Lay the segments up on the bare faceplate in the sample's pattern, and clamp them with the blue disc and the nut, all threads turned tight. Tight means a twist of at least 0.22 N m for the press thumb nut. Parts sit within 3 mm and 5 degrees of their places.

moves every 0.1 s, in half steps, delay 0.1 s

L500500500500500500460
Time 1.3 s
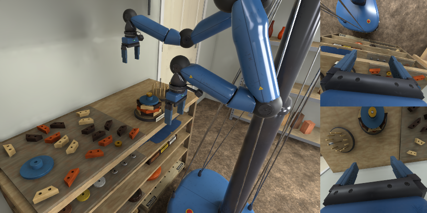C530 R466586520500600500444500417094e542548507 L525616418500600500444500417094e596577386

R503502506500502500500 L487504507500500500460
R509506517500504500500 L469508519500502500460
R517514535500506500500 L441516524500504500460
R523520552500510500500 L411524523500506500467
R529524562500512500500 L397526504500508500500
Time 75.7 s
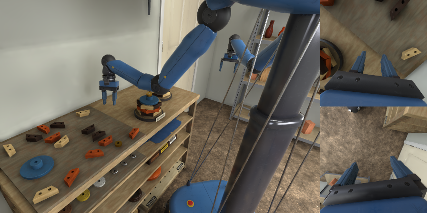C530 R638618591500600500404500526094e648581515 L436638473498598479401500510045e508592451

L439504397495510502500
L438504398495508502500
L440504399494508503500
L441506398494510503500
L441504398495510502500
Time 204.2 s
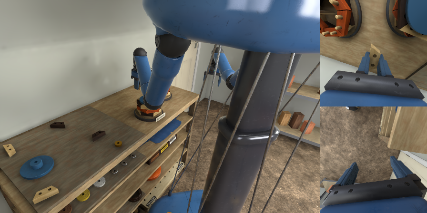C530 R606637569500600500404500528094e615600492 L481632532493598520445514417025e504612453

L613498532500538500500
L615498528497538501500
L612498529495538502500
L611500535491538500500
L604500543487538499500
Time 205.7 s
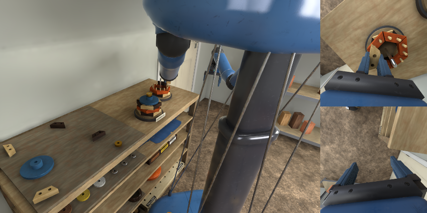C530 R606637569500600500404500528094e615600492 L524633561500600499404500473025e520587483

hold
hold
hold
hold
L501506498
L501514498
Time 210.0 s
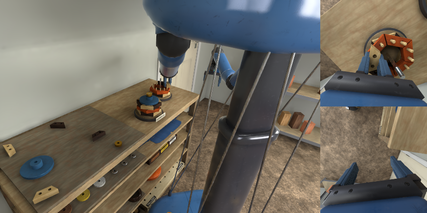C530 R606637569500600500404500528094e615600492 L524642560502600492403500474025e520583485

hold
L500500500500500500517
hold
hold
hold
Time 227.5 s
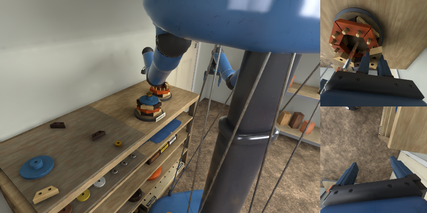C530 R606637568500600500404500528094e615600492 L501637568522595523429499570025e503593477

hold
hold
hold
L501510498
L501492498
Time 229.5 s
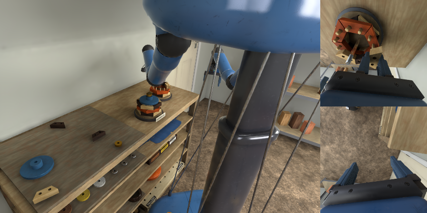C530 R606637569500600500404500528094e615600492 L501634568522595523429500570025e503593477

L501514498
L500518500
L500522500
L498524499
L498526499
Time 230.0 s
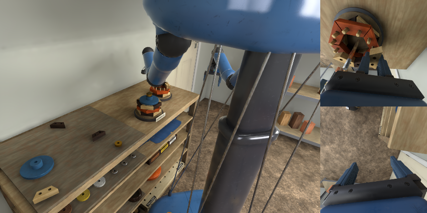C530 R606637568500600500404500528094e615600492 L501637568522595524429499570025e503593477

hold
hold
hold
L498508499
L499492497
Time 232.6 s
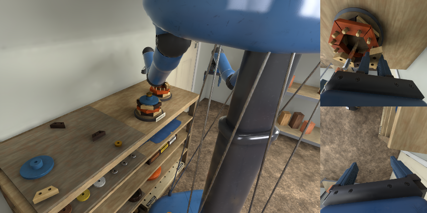C530 R606637568500600500404500528094e615600492 L501637568521595523429499570025e503593477

hold
hold
hold
L499508497500500500500
L499490497
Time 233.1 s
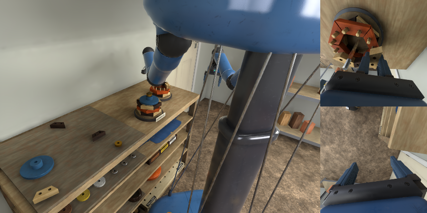C530 R606637568500600500404500528094e615600492 L501637568521595523429499570025e504593477

L500474500
L501466498
L502476497
hold
hold
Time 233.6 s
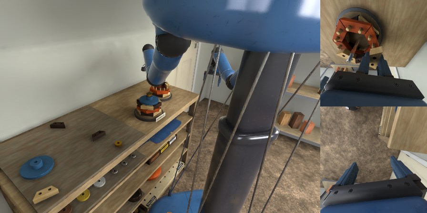C530 R606637569500600500404500528094e615600492 L501632567521595523429499570025e503593477

hold
hold
hold
hold
hold
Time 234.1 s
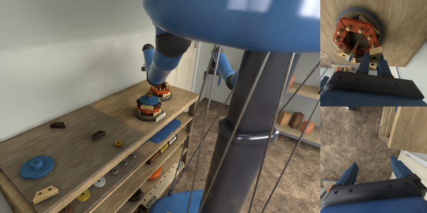C530 R606637569500600500404500528094e615600492 L501632568521595523429499570025e503593477

hold
L504504497499500502500
L507508495
L507510495
L504508497
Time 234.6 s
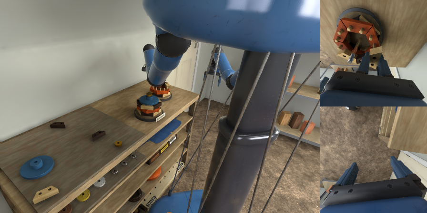C530 R606637569500600500404500528094e615600492 L503633567520595522429499570025e504593477

L500510500
L500512500
L500514500
L500518500
L498522499
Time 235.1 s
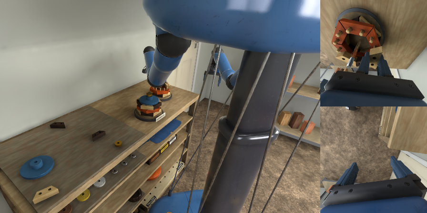C530 R606637569500600500404500528094e615600492 L503637567520595522429499570025e504594476

L498522499
L500512500
L500502500
hold
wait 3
L500498500
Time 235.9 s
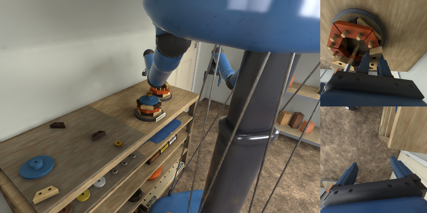C530 R606637569500600500404500528094e615600492 L502640567520595522429499570025e504594476

hold
hold
L500498500500500500517
hold
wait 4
L498486499
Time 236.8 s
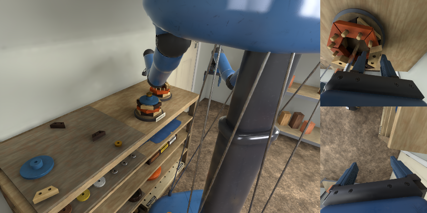C530 R606637569500600500404500528094e615600492 L502640567520595522429499570042e504594476

L497462496500498500500
L478454478499488502500
L444468445496470503500
L420486423495456502500
L411498413494450503500
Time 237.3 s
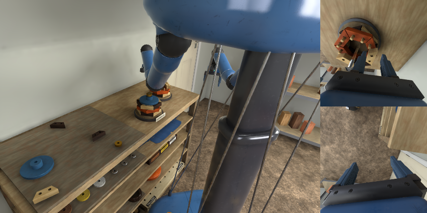C530 R606637569500600500404500528094e615600492 L489632555513596524413499550042e501600469

L408504411494448503503
L409506412493450501500
L410508410493450501500
L410510410492450502500
L410510410493450501500
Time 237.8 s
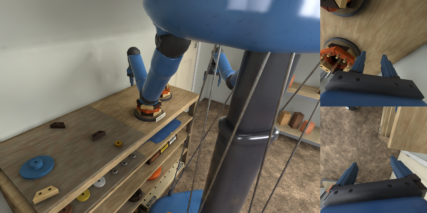C530 R606637569500600500404500528094e615600492 L466633533501598522400499508045e496610454

L410510410493450501500
L410510410493450501500
L410510410496450500500
L412508411497450501500
L414508412497450501500
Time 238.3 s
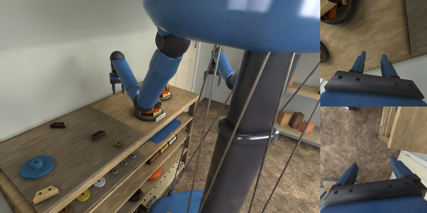C530 R605637569500600500404500528094e615600492 L441636508492598516408499461045e490614443

L412508411497450501500
L413508410497450498500
L415508411496450495500
L415508411496450495500
L415508411494452494500
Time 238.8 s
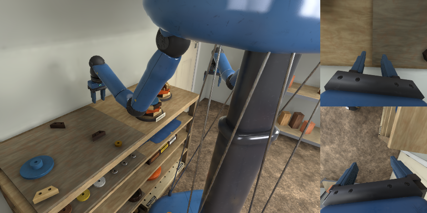C530 R606637569500600500404500528094e615600492 L414638481490599507441500419045e481613435

L417508412495452493500
L418508413496450491500
L417506412496450491500
L418506413496452491500
L419508415498452492500
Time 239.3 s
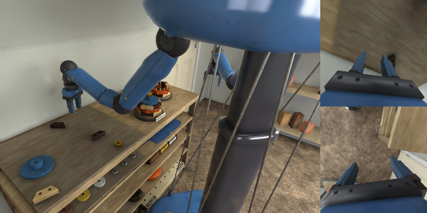C530 R606637569500600500404500528094e615600492 L391641456498600500485500401045e465606430

L430514428498458495500
L451524449499470497500
L473522471500484500500
hold
L500500500
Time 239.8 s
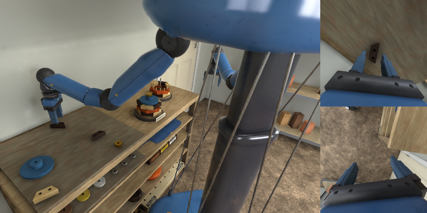C530 R605637569500600500404500528094e615600492 L381645447500600500505500400045e457601426

hold
hold
hold
hold
hold
L498512499
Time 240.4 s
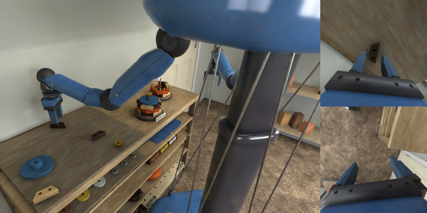C530 R605637569500600500404500528094e615600492 L381645447500600500504500400045e457601426

L497526501500498500500
L496534500
L498534499
L498530499
L500524500
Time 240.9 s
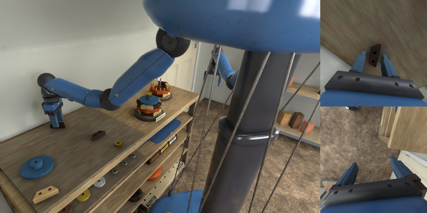C530 R605637569500600500404500528094e615600492 L380654447500600500505500400045e457601425

L500512500
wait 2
L501498498500500500460
L501498498500500500460
L500500500500500500460
hold
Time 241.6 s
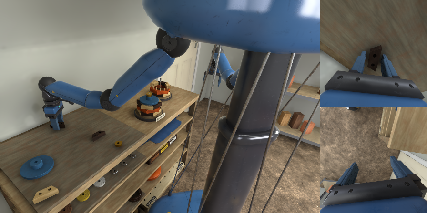C530 R605637569500600500404500528094e615600492 L380655447500600500505500400045e457601425

L500498500500500500460
hold
hold
hold
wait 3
L500476500501500503500
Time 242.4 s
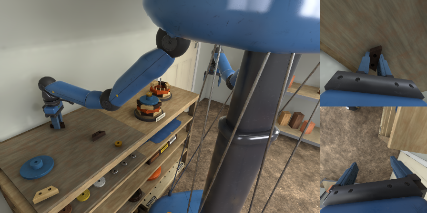C530 R605637569500600500404500528094e615600492 L380655447500600500505500400025e457601425

L503450504502500505500
L520440521502506508500
L542442540502514508500
L562460560502522505500
L577480575502528505500
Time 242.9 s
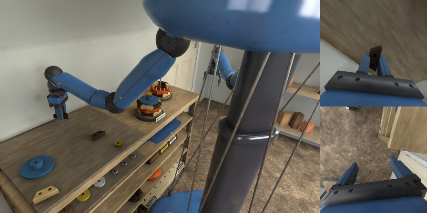C530 R606637569500600500404500528094e615600492 L389642455493600502495502400025e465606428

L585490582503528506500
L586492580503528506500
L586490580503530506500
L586490580504530505500
L586490580504528505500
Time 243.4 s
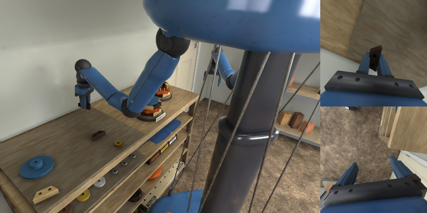C530 R606637569500600500404500528094e615600492 L415638480487599508465503406025e481614433

L585490582504528505500
L585492582504528505500
L586490580505530503500
L586490580505530503500
L586490580505528503500
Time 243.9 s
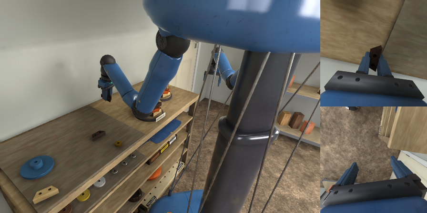C530 R606637569500600500404500528094e615600492 L439636502486598516440505420025e491616438

L587490581502528501500
L586490580500528500500
L586490580499528497500
L587490579497530496500
L587490579497530498500
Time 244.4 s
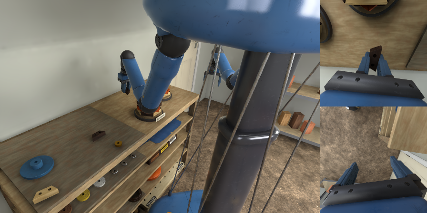C530 R605637569500600500404500528094e615600492 L464633525492598517420504440025e497614448

L587490577497528498500
L587490577492528498500
L587492577490528497500
L586494576489528496500
L583496572486528497500
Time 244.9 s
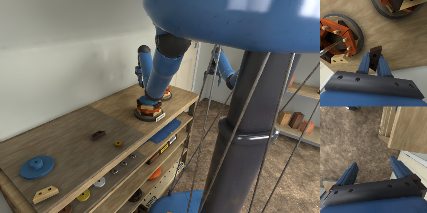C530 R606637569500600500404500528094e615600492 L489632546498600509407501463025e504604465

L572500559483524497500
L554504542483518497500
L527504522492510498500
L506500506
hold
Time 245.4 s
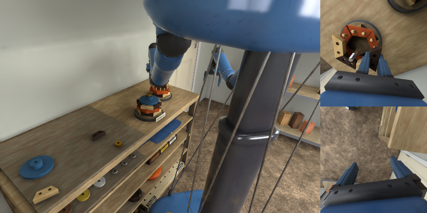C530 R606637569500600500404500528094e615600492 L499632554500600500403500474025e508594477

hold
hold
hold
hold
L503508499498498499500
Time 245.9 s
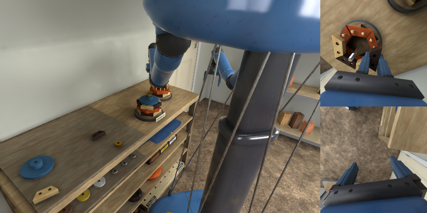C530 R606637569500600500404500528094e615600492 L498633554500600500403500474025e508594477

L503516499
L500514500
L500512500
L500514500
L501520498
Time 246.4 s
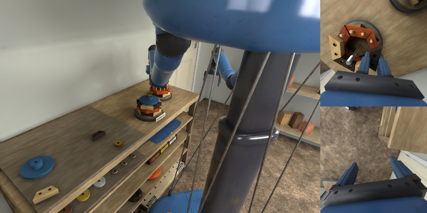C530 R606637569500600500404500528094e615600492 L499637554500600499404500473025e508594476

L499524497
L498526499
L498516499
hold
hold
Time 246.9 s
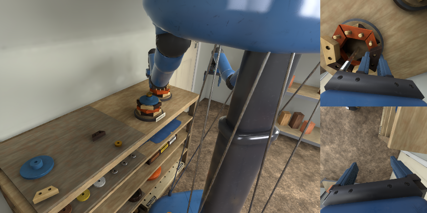C530 R606637569500600500404500528094e615600492 L498641554500600500404500473025e508595475

L500502500498500499517
hold
hold
hold
hold
hold
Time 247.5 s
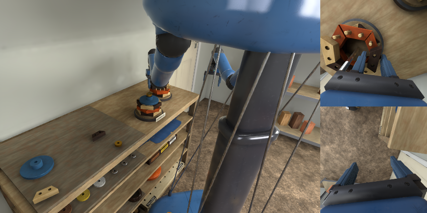C530 R605637569500600500404500528094e615600492 L498642554501600499404500473042e508595476

L501492498
L500482500
L500474500
L498470499
L500474500
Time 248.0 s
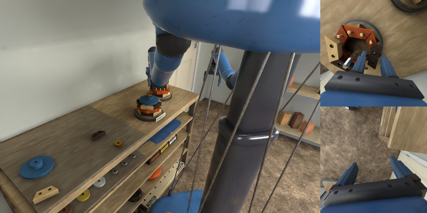C530 R606637569500600500404500528094e615600492 L498636554501600499404500473042e508594476

hold
hold
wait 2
L498498499
R500490500e500492500 L498490499e501492498
R500476500e500476500 L501476498e501478498
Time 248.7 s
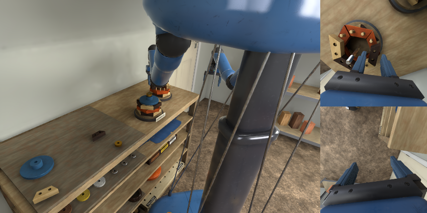C530 R606637569500600500404500528094e615599492 L498635554501600499404500473042e508593477

R501460498e500462500 L501460498e502464501
R501450498e500458500 L501450498e502458501
R501450498e499458502 L500448500e501458503
R500458500e500460500 L500458500e500460500
R500462500e500460500 L500462500e501462498
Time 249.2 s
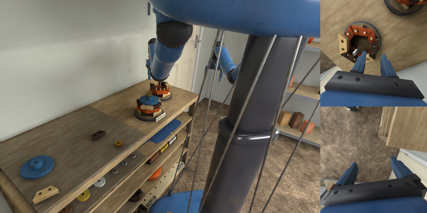C530 R606625569500600500404500528094e615588493 L498623554501600499404500473042e508582477

R500460500e500460500 L500462500e501462498
R500460500e500462500 L500460500e500462500
R498466499e500464500 L501466498e501464498
R499478497e500466496 L501478498e502468497
R501492498
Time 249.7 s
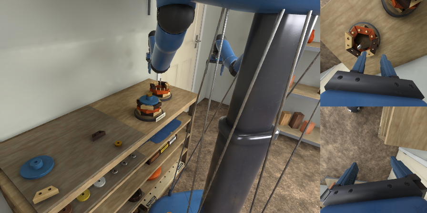C530 R605615569500600500404500528094e614578492 L498613554501600499404500473042e508572477

hold
hold
hold
hold
B499498500
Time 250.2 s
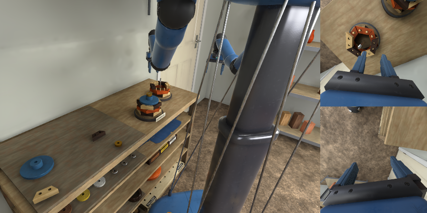C530 R606615569500600500404500528094e615577492 L498613554501600499404500473042e508571477

B497490500
B494478501
B490467501
L512494500501500503500 B488461500
B488461500
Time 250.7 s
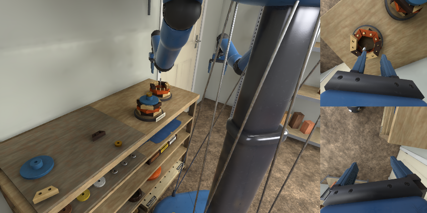C530 R618615568500600500404500528094e628577491 L511613552501600499404500473042e521571475

B490466500
B493476501
B497489501
hold
hold
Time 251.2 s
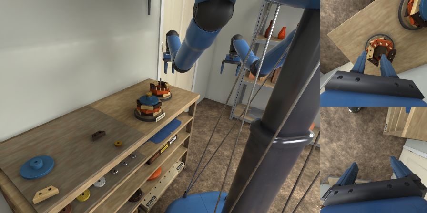C530 R631615567500600500404500528094e640577490 L524613551500600499404500473042e533572474

hold
hold
hold
hold
hold
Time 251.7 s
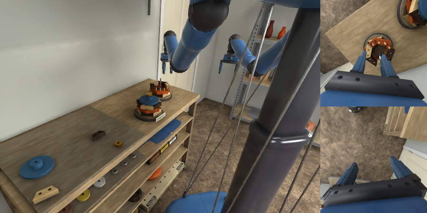C530 R630615567500600500404500528094e639577490 L523613551500600499404500473042e533572474

hold
hold
L498500499500500500503
hold
hold
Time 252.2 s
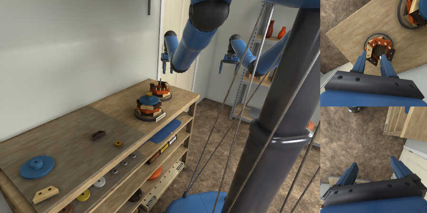C530 R630615567500600500404500527094e639577490 L523613551500600499404500473042e533572474

L480498486502504501500
L447498468504510500500
L420500450506516501500
L404500441505518503500
L397500438507520504500
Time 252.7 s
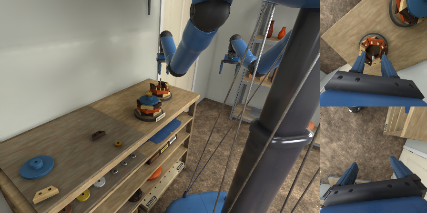C530 R630615567500600500404500528094e639577490 L510613543499600503402500482045e526579466

L397500438507520504500
L400504437503520504500
L401508435500520504500
L405514428499520506500
L411516422497520505500
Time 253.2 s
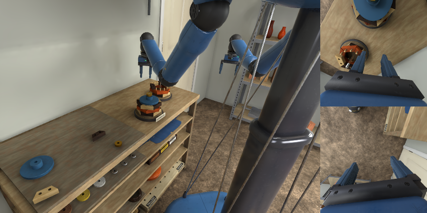C530 R630615567500600500404500528094e639577490 L479615523496600507400496503045e516585454

L420520414498520503500
L431524406498520503500
L441528400496520503500
L446530396495520502500
L452532395494520499500
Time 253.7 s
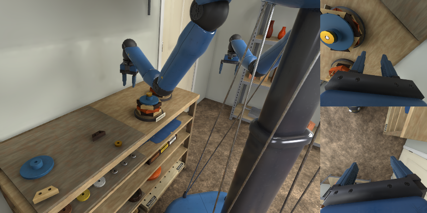C530 R630615567500600500404500528094e639577490 L461621500496600506402495521045e512591438

L457532393494520499500
L461532391494518499500
L462532392495518497500
L464534393495520497500
L465534391495520497500
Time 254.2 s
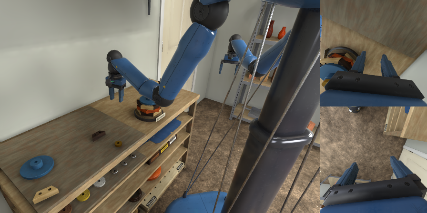C530 R630615567500600500404500528094e639577490 L449630470499600502408498539045e513596425

L466534389497518498500
L465532391498518499500
L464534393500520500500
L466534398500518500500
L474534421499514502500
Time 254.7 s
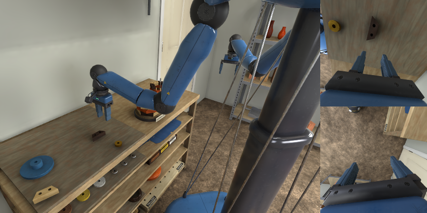C530 R630615567500600500404500528094e639577490 L438641437501600501417500556045e513597415

L483536449499510502500
L491526474
hold
L500500500
hold
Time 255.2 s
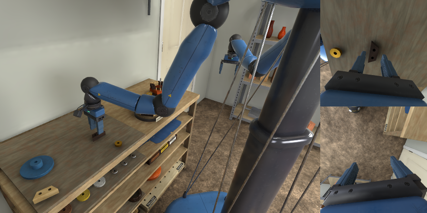C530 R630615567500600500404500528094e639577490 L435646430500600500420500560045e513597413

hold
hold
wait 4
L502500501
hold
hold
